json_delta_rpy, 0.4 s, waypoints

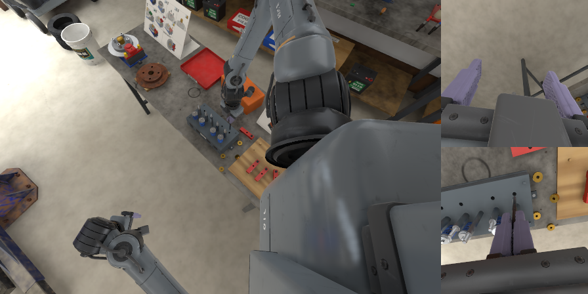R 157 -531 212, 0 1 -100, -76 65 1, 7. L 463 -7 302, 0 0 -100, 0 -100 0, 94. Base. Head -85 68. Camera 165 -57 1020, 3 -37 -93, -100 -9 0

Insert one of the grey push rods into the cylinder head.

{"right": {"position": {"x": 1.6, "y": 2.4, "z": -31.5}, "rotation": {"roll": -0.3, "pitch": -0.2, "yaw": -0.1}, "grip": 0.00}, "base": {"forward": -0.2, "left": -0.1, "turn_left": 0.0}}
